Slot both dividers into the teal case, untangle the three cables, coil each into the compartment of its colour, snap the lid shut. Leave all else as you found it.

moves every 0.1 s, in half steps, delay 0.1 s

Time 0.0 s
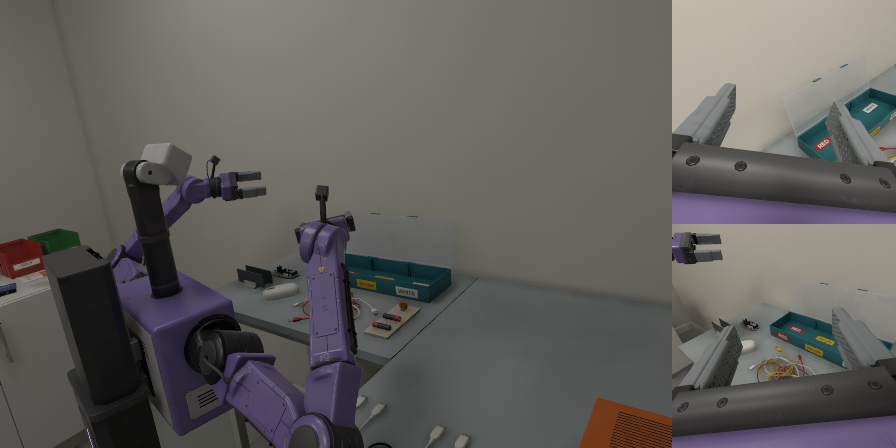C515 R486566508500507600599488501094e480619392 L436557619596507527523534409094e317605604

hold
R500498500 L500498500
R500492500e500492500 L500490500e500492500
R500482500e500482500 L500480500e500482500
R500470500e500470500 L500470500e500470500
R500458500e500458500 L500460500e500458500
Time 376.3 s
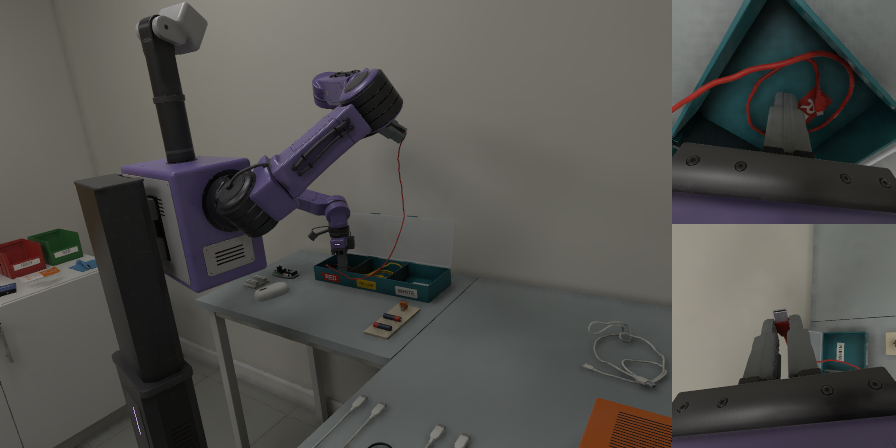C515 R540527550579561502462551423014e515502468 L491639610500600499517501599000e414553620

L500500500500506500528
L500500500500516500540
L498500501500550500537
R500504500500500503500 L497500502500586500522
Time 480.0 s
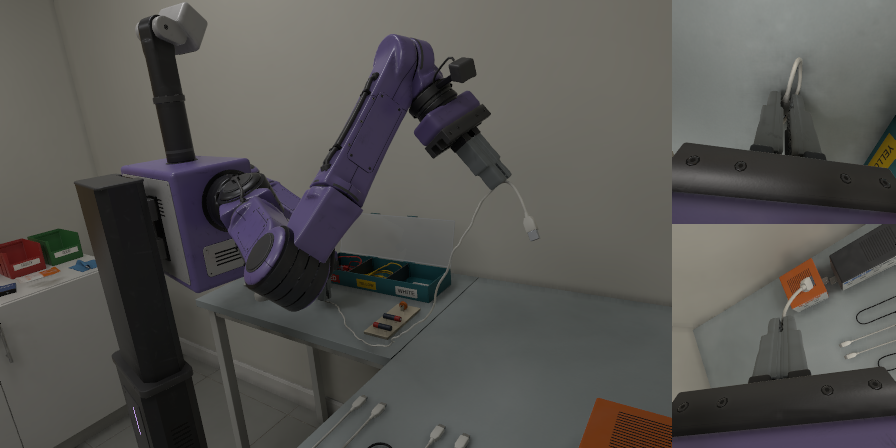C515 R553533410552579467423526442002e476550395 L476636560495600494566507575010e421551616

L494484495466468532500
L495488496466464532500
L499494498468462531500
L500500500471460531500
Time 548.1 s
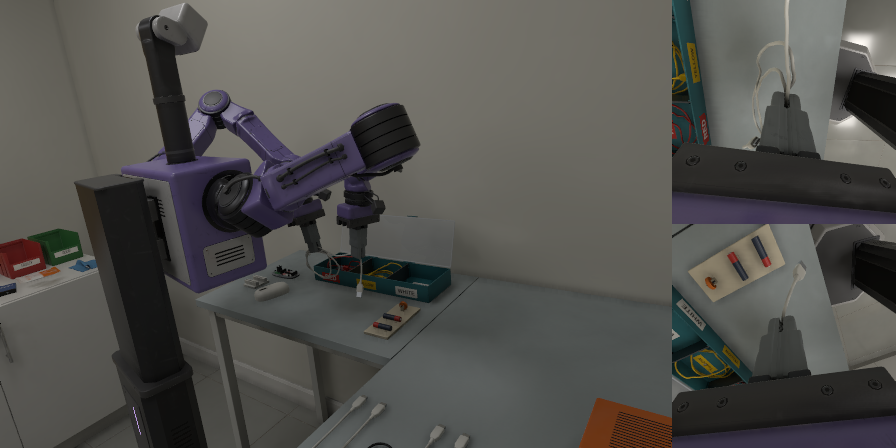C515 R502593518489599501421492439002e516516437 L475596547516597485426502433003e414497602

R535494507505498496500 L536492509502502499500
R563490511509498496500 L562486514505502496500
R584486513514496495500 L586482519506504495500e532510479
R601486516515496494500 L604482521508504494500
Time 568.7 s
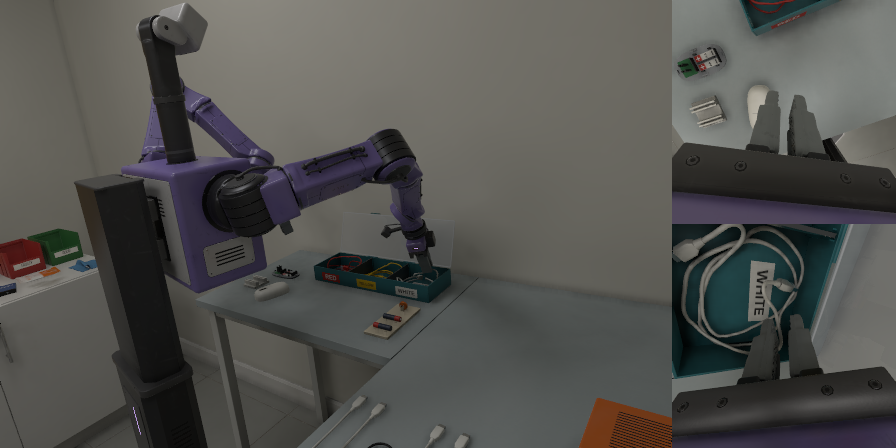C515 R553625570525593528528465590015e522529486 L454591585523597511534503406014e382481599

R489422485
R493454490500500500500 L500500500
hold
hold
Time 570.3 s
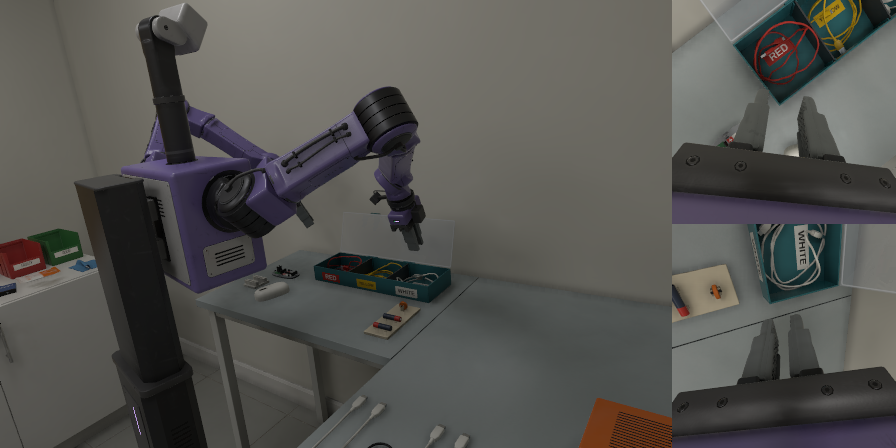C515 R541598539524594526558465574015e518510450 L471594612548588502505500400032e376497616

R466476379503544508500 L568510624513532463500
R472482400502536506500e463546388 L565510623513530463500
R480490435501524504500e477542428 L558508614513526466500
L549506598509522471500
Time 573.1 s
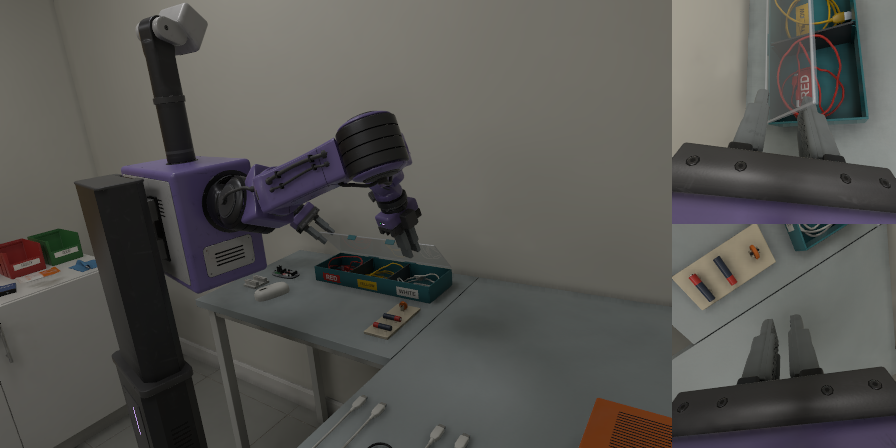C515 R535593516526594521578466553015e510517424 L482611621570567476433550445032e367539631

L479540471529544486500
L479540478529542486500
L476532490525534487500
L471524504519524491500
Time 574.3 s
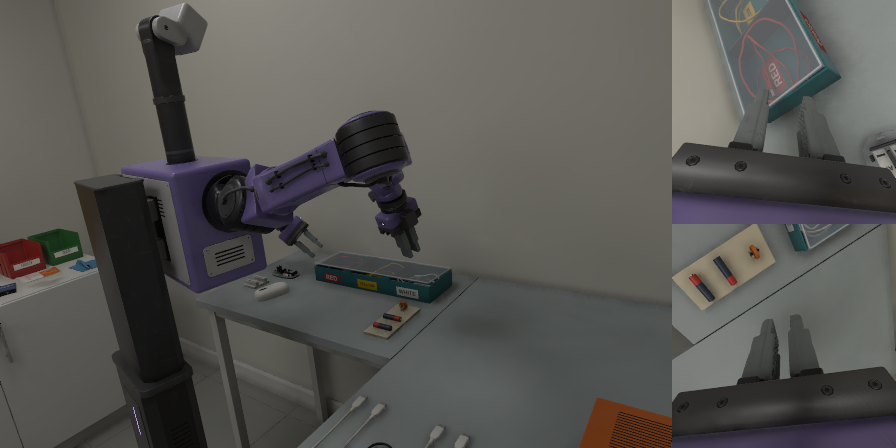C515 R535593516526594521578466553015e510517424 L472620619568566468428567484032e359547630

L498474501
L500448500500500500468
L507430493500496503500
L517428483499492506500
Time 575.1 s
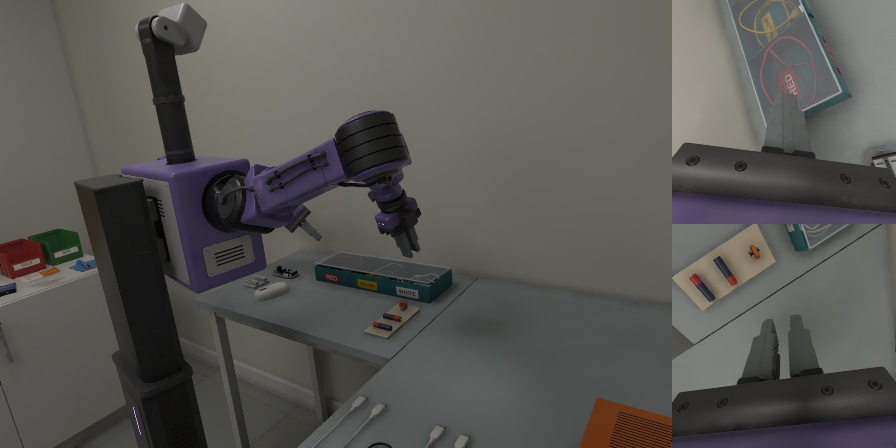C515 R535593516526594521578466553015e510517424 L476608615566570474425562476000e360541630

L563506440493456525500
L561508438493456525500
L561508438493456525500
L561510438492456526500
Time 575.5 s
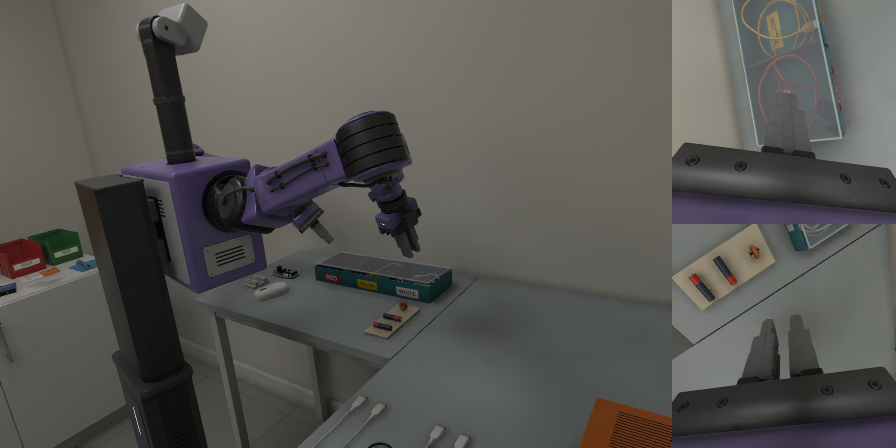C515 R535593516526594521578466553015e510517424 L486609606560578485425550457000e376532631

L561510438492456526500
L561510438492456526500
L560510437493458525500
L562510435493458525500
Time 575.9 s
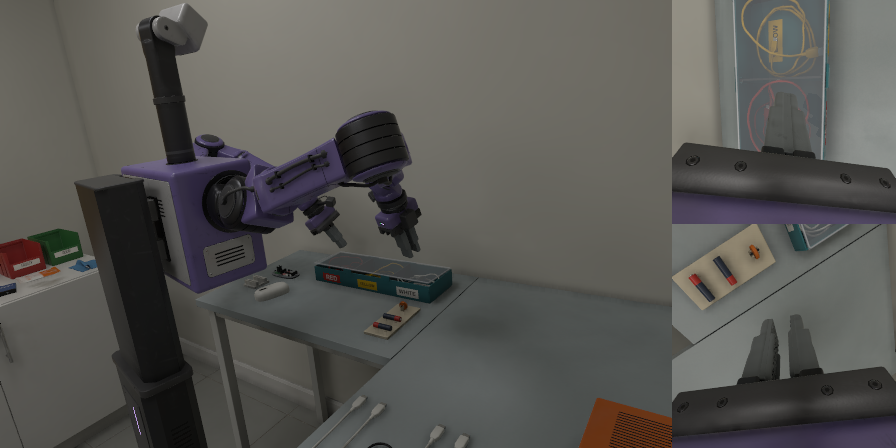C515 R535593516526594521578466553015e510517424 L495611596551586495431537438000e394528628

L557512436493458525500
L554516438493458525500
L544528448494466522500
L535542460496476515500
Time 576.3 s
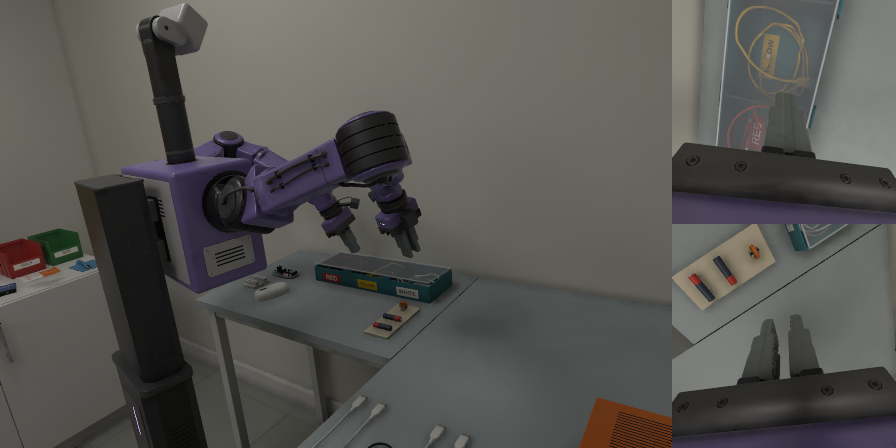C515 R535593516526594521578466553015e510517424 L504613587539592502442526423000e412527620

L521556475497486510500
L509560486
L504546495
hold
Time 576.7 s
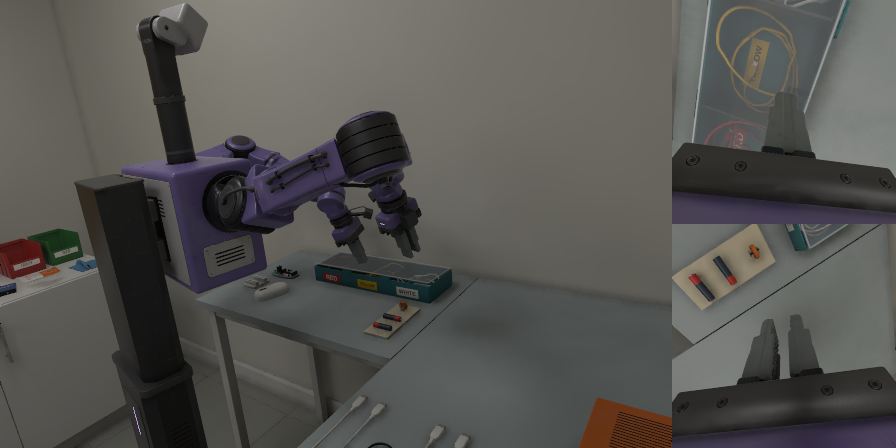C515 R535593516526594521578466553015e510517424 L507621582533594503447521418000e422531615

hold
hold
hold
L500506500
L500514500
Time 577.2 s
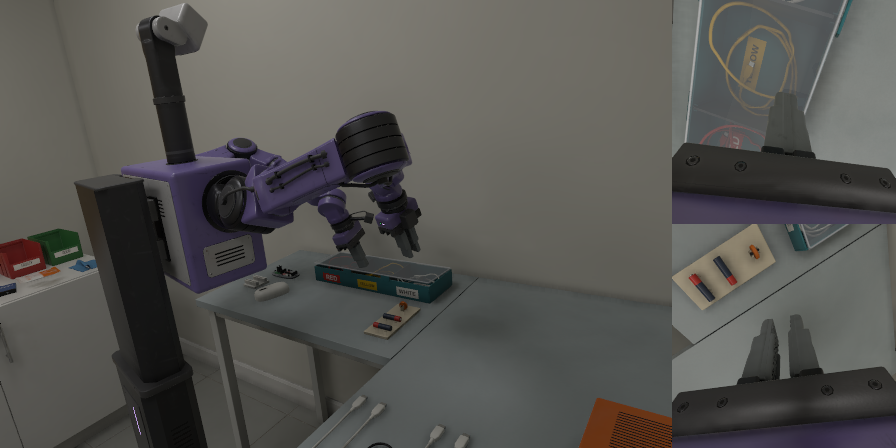C515 R535593516526594521578466553015e510517424 L508624582533594503447522418000e423533614

L500520500
L500520500
L500520500
hold
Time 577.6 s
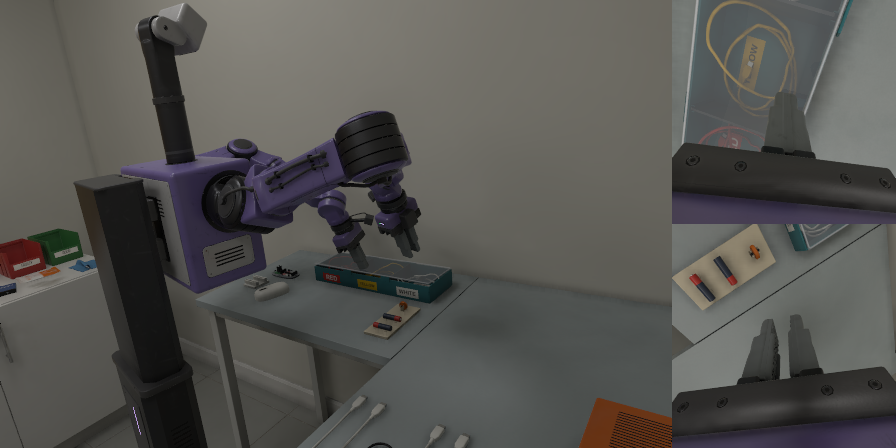C515 R535593515526594521578466553015e510517424 L508625582534594503447522418000e423534614

hold
hold
hold
L500482500
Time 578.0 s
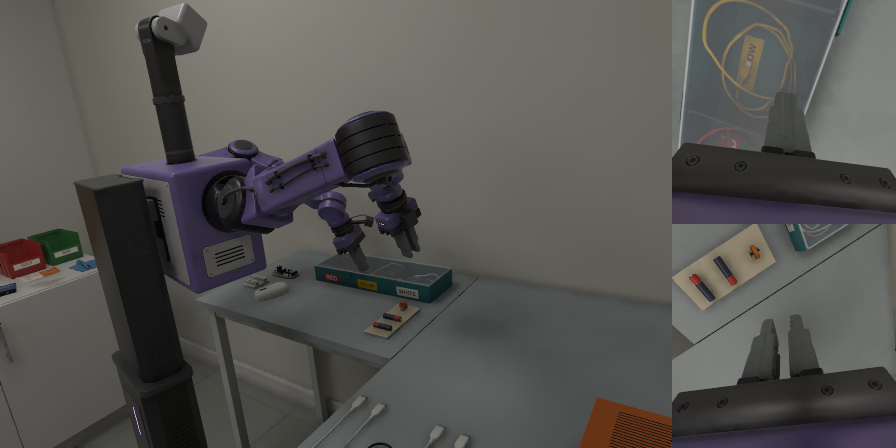C515 R535593515526594521578466553015e510517424 L508626582534594503447522418000e423535614

L497456500
L488422487
L475400469
L457400447
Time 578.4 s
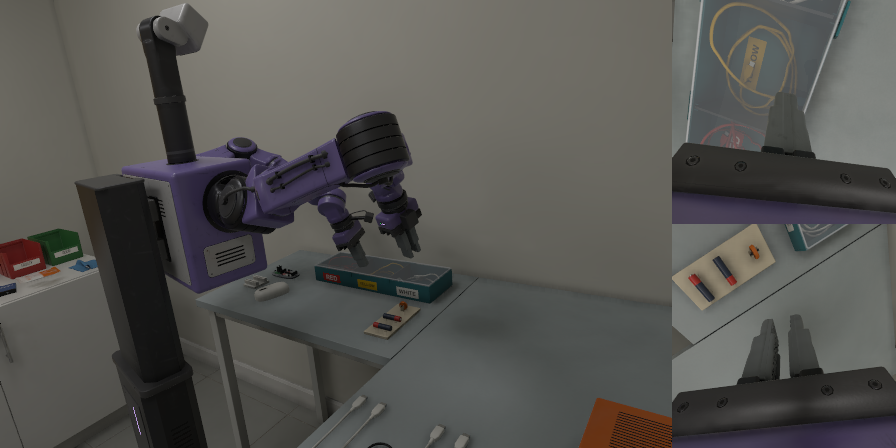C515 R535594516526594521578466553015e510517424 L507621582534594503447521418000e422532615

L444408430
L434420419500500500500
L432426416
L436436423
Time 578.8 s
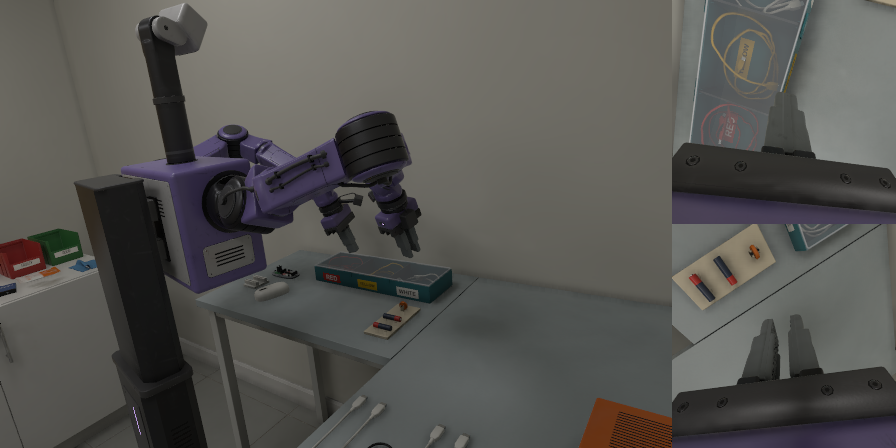C515 R535593516526594521578466553015e510517424 L500607573534594503447522418000e418521615

L446448436
L464466457
hold
hold
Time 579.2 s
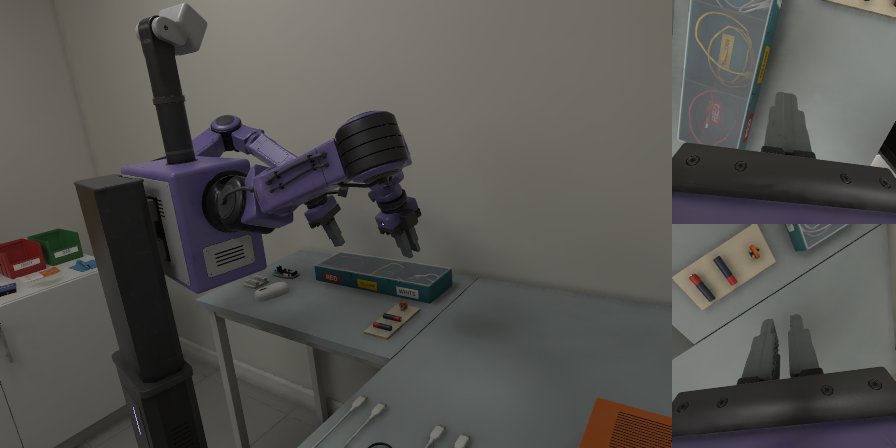C515 R535593515526594521578466553015e510517424 L491598562534594503448522418000e416515614

hold
hold
hold
R500500500500500500540 L481494509500500500540
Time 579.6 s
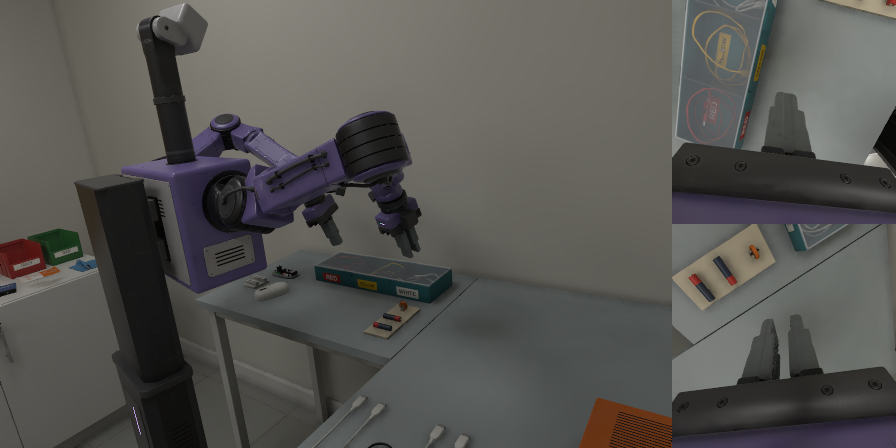C515 R535593516526594521578466553015e510517424 L490597561534594503447522418000e415514613

R500500500500500500540 L460488519500500500540
R500500500500500500533 L433480537500500500540
L412474546500500500529
L398472554
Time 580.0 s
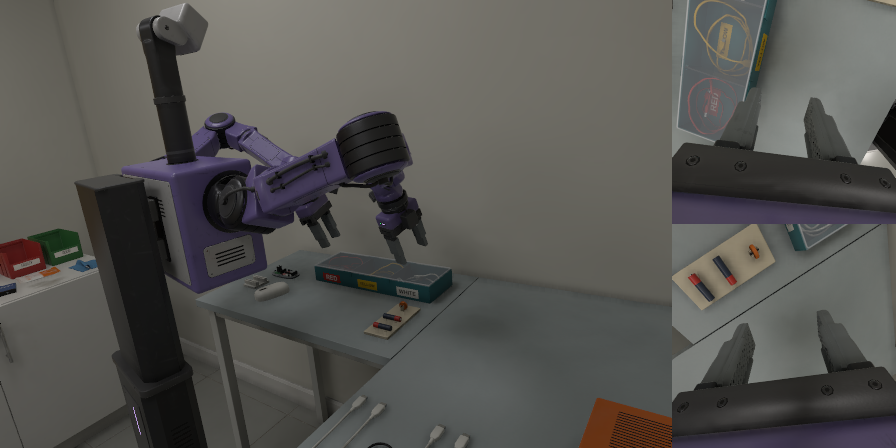C515 R535594516526594521578466553066e510517424 L484595565534594503447522418061e411513616

L394470555
L404474548
L422478539
L449486525
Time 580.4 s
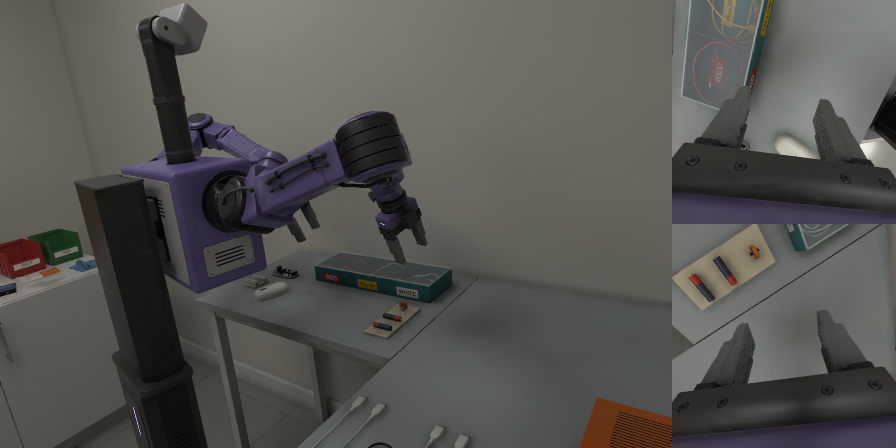C515 R535593516526594521578466553066e510517424 L469591573534594503448522418066e393511623

R500500500
L489498505
hold
hold
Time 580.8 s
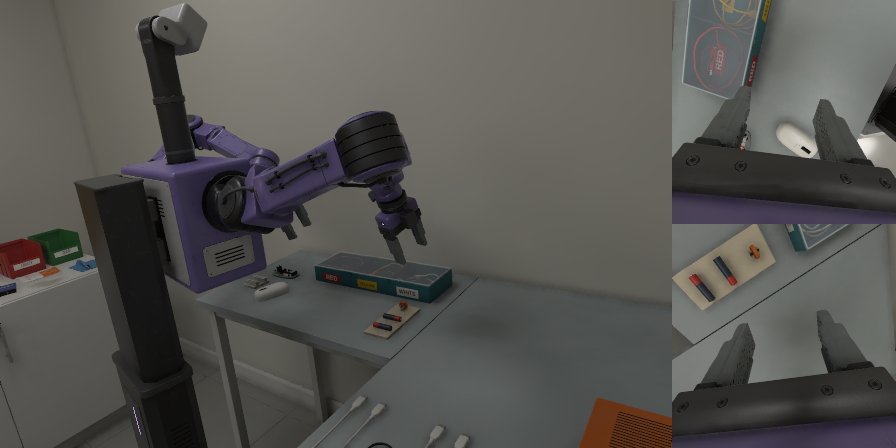C515 R535593516526594521578466553066e510517424 L464589575534594503447522418066e384511624

L498500501
L497502502500498500522
L486512505497488500500
L477526509494476502500
L465540513490464507500
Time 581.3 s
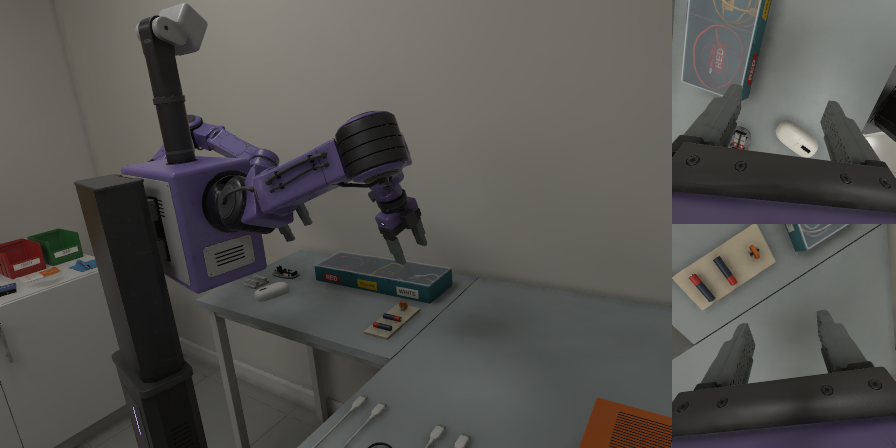C515 R535593516526594521578466553066e510517424 L464590575534594504449522417088e384511625

L459548515489458513500
L455552516489454515500e497528512
L453552517489452518500
L453552517489450518500
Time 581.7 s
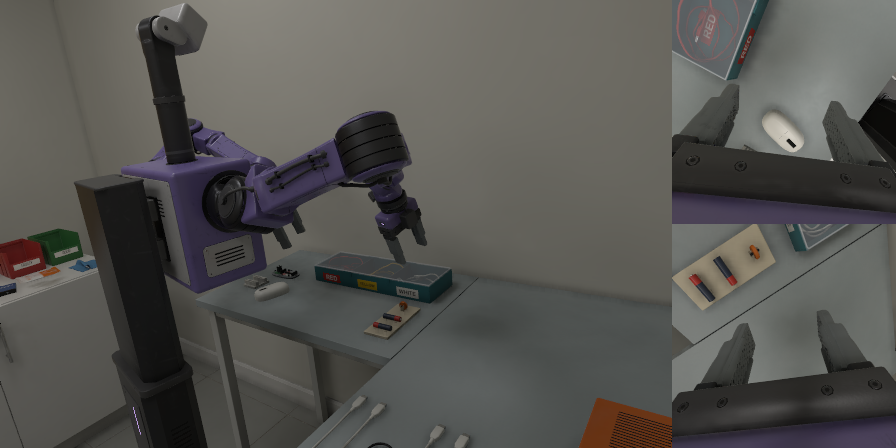C515 R535593516526594521578466553066e510517424 L458596578528596505466515407088e382514626

L453552517491450519500
L453552517493450517500
L451554518495450516500
L453552517493450515500
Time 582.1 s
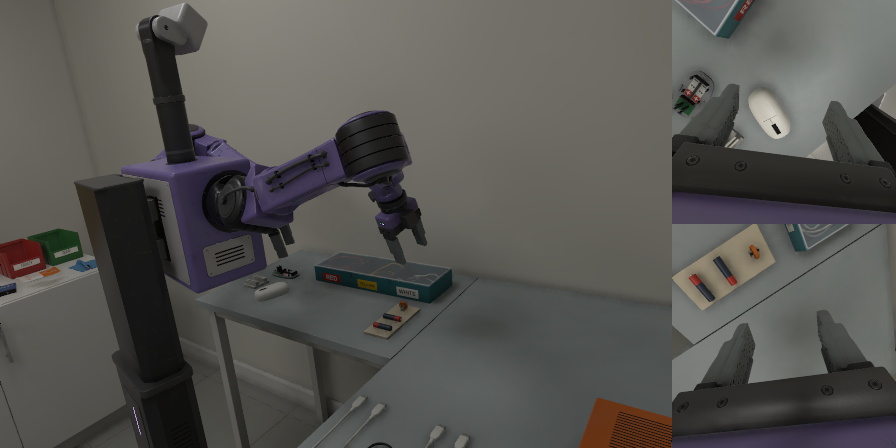C515 R535593516526594521578466553066e510517424 L451605580517598506491507401088e382519628

L451552518495450514500
L450552516497450512500
L450554516498450511500
L452552515498450511500
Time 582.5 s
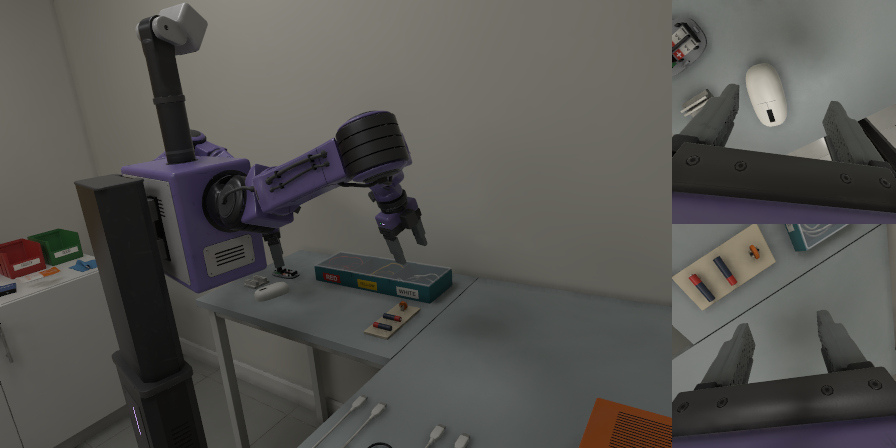C515 R535593516526594521578466553066e510517424 L443613583508599506517505402088e381523629

L453552517500450510500
L455550516500452507500
L458546513499456506500
L470532510500468503500
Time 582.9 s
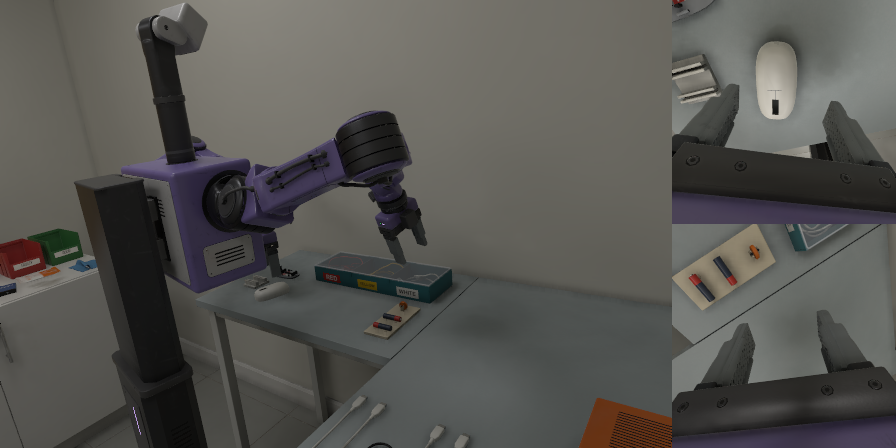C515 R535593516526594521578466553066e510517424 L436621586501600507542506410088e378528630

L482518506
hold
hold
hold
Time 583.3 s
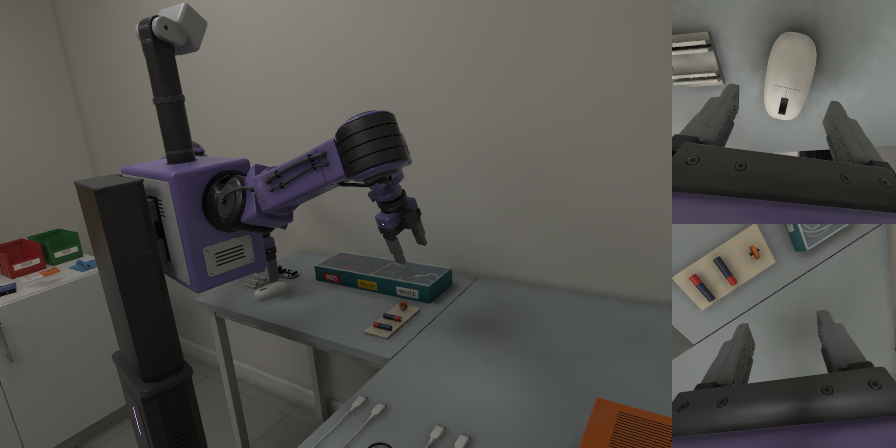C515 R535593516526594521578466553066e510517424 L432625587499600506554506416088e376530631

hold
L504522502501502494500
L507542503502502486488
L510560503501504482500
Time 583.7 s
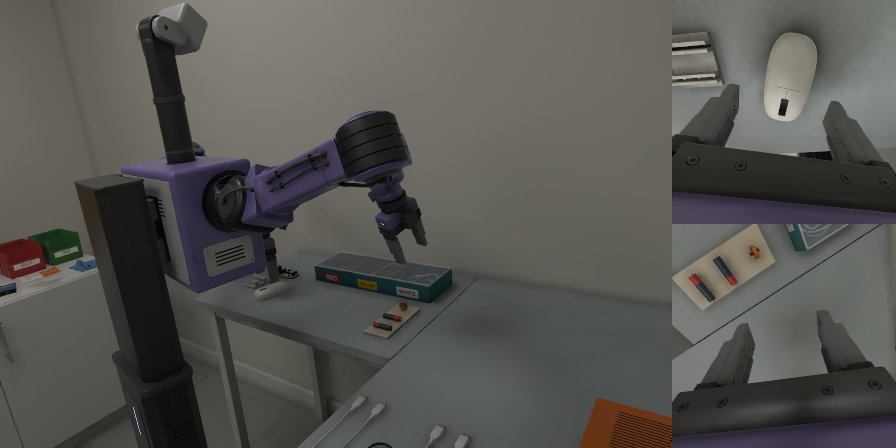C515 R535593516526594521578466553066e510517424 L432626587500600507554506416088e376531631

L510562503502502479500
L507558503501502484500
L504550502
L503534500
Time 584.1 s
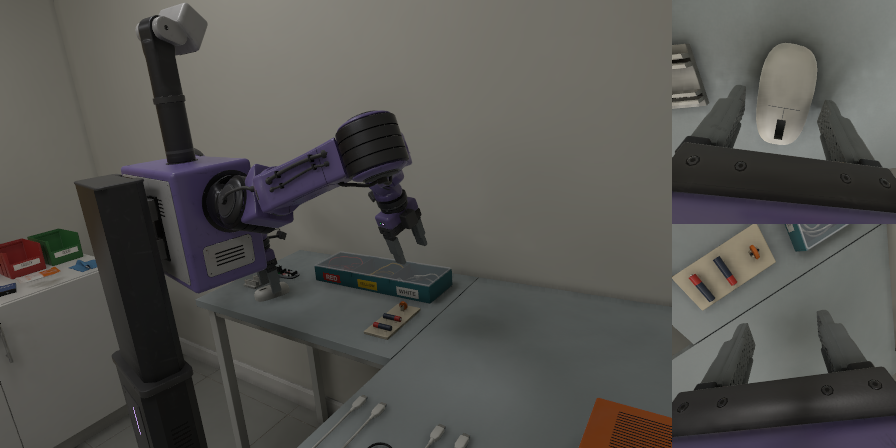C515 R535593516526594521578466553066e510517424 L434636588510599508554501416076e376536632

L500520500
hold
hold
hold
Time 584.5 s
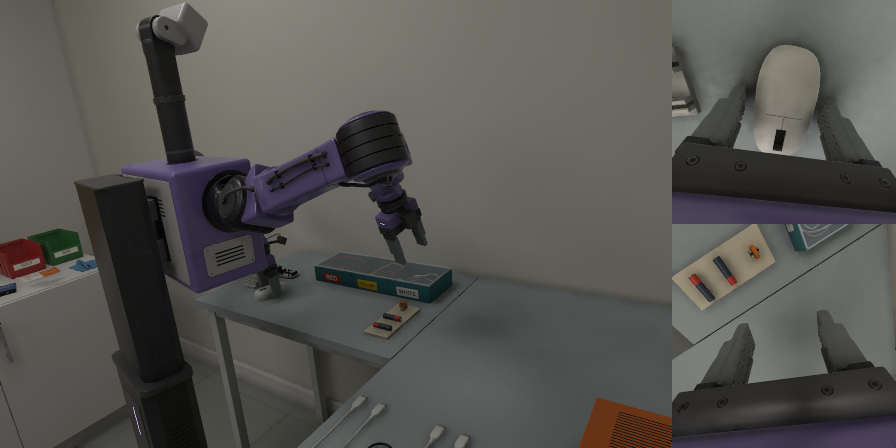C515 R535593516526594521578466553066e510517424 L434639588511599508553501415076e377538632

hold
L500500500499500498497
L500500500500500497496
hold
L500500500499500498497
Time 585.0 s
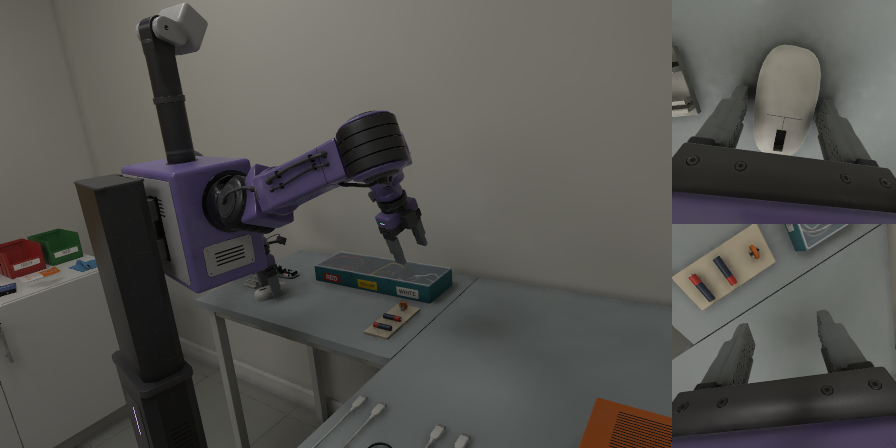C515 R535593516526594521578466553066e510517424 L434639588512599508553500415072e377538632

L500500500
L500500500500500500497
hold
L500500500500500500497
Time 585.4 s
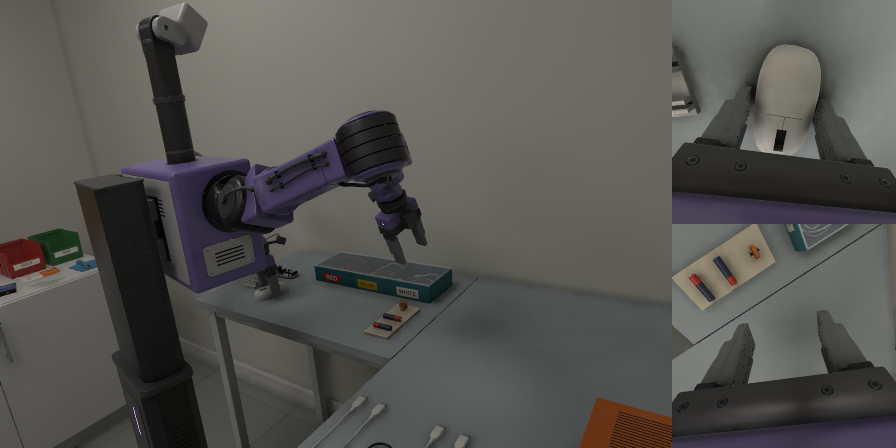C515 R535593516526594521578466553066e510517424 L434639588512599507553500415066e376539632

hold
L500500500500500500497
hold
L500500500500500500497
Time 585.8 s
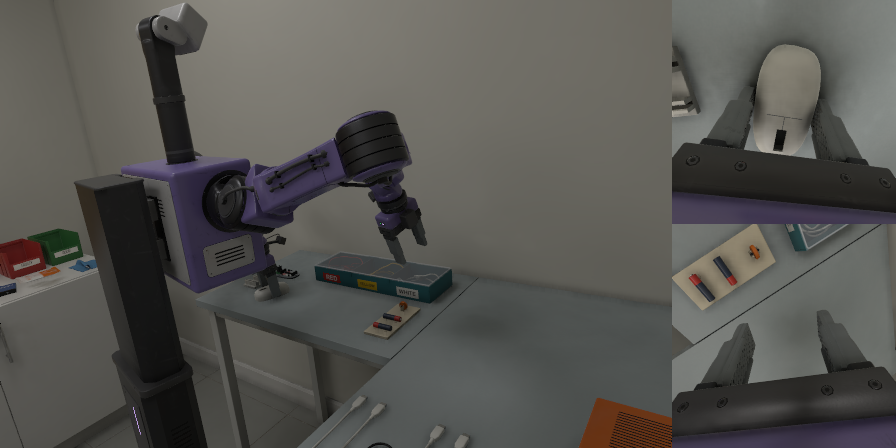C515 R535593516526594521578466553066e510517424 L434639588512599507553500415060e376539632

hold
L500500500500500500497
hold
L502500499500502500500
L509498496500512500496
L520498493500524500508
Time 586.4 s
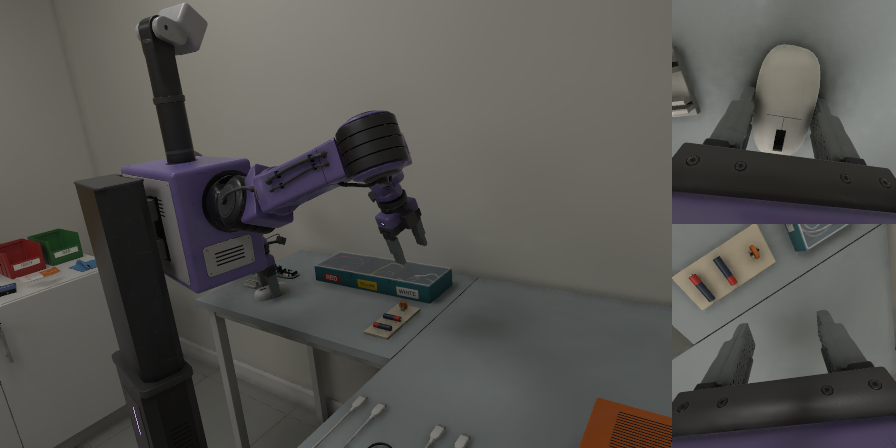C515 R535593516526594521578466553066e510517424 L434639588512599507553500415057e376539632

L527498490500532500500
L530498490500536500500
L532498489500538500500
L530498490500538500525
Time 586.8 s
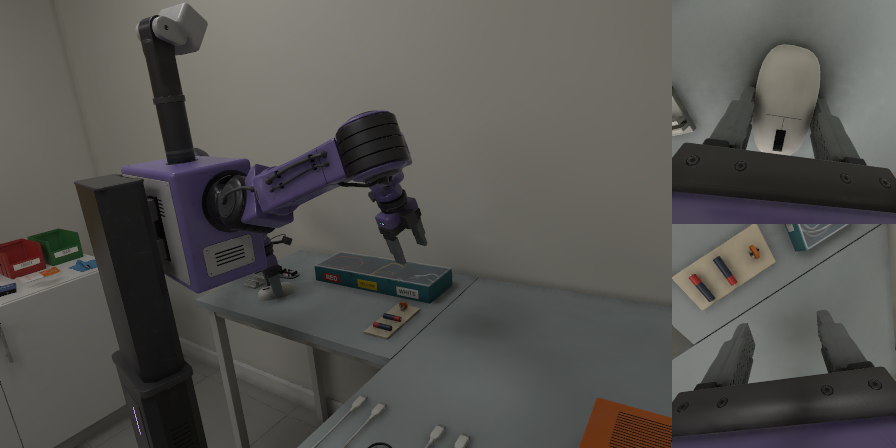C515 R535593516526594521578466553066e510517424 L438639586513599505539500408057e380537632

L521498492500528500500
hold
hold
hold
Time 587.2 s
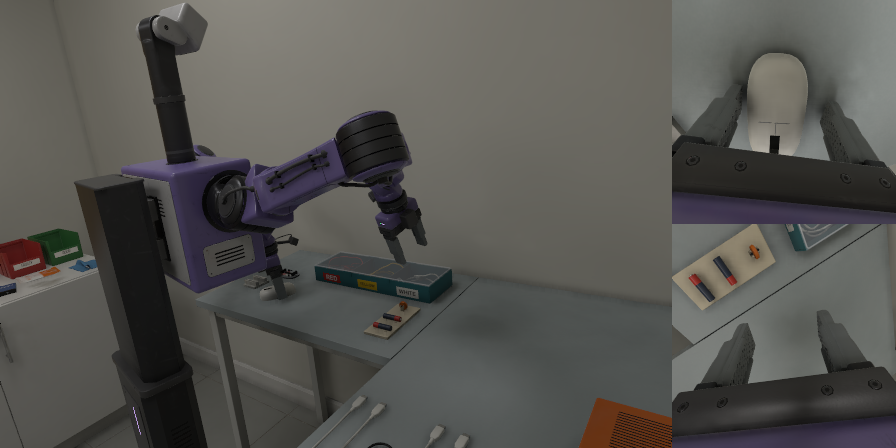C515 R535593516526594521578466553066e510517424 L441639585513599504525500403082e385536631

L500500500
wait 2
L500486500
L500466500
L504432502
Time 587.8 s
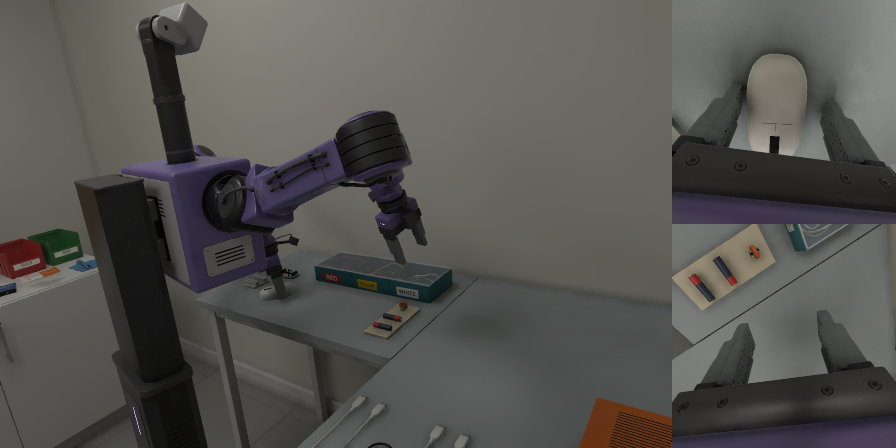C515 R535593516526594521578466553066e510517424 L441639585514599503524500403082e385536631

L509404506
L521382512
L531374519
L539384526
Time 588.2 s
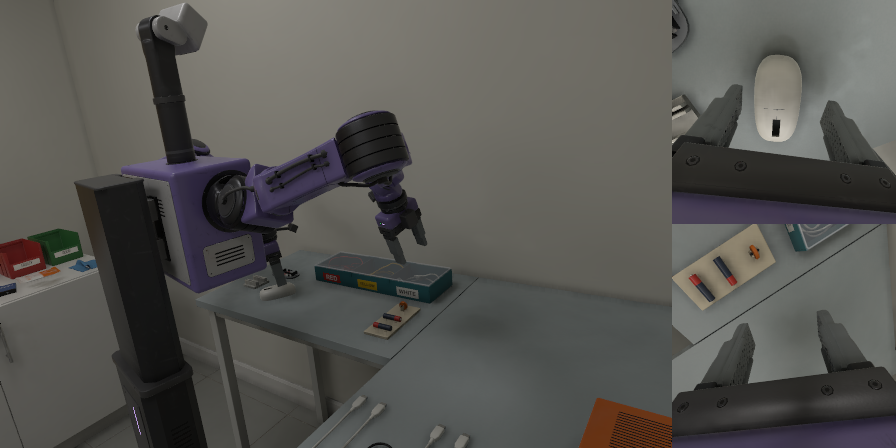C515 R535593516526594521578466553066e510517424 L443626586514599503525500403082e380529631

L540400528
L531432522
hold
hold
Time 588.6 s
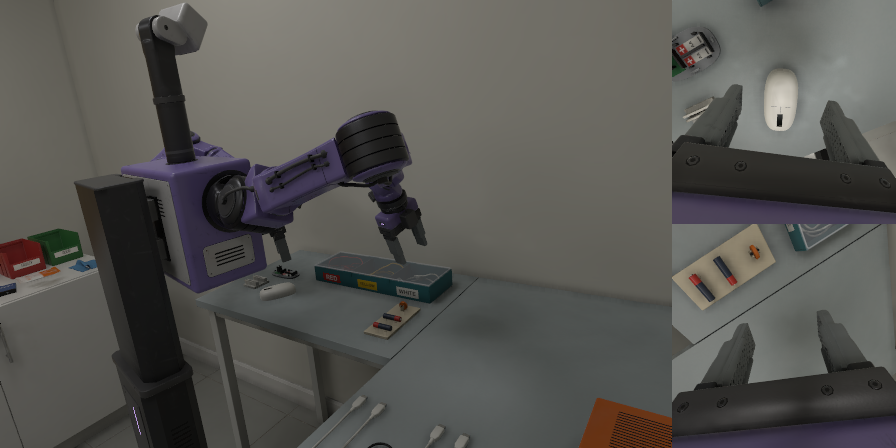C515 R535593516526594521578466553066e510517424 L448610590514599503524500403082e376522629

hold
hold
hold
hold
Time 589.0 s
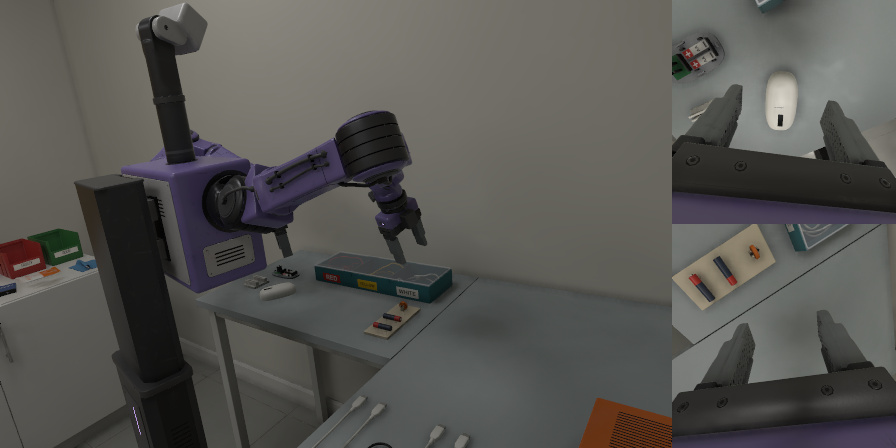C515 R535593516526594521578466553066e510517424 L449608590514599503524500403082e376521629

hold
hold
hold
hold
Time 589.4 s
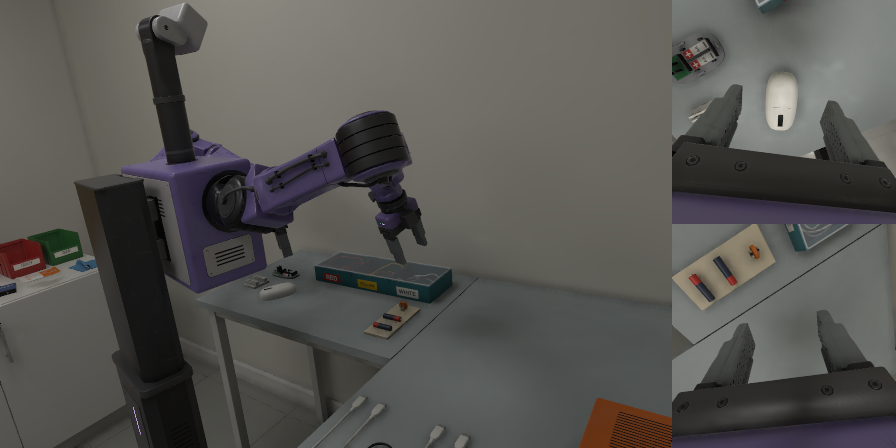C515 R535593516526594521578466553066e510517424 L449608591514599503524500403082e376521629

hold
hold
hold
hold
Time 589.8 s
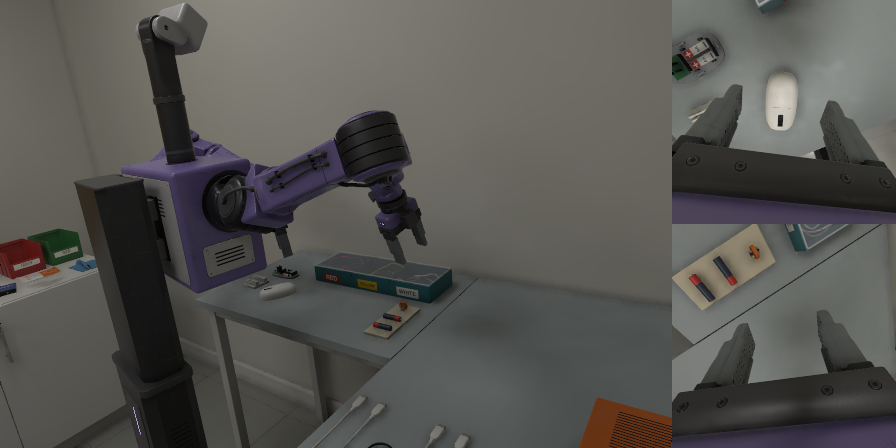C515 R535593516526594521578466553066e510517424 L449608591514599503524500403082e376521629

done
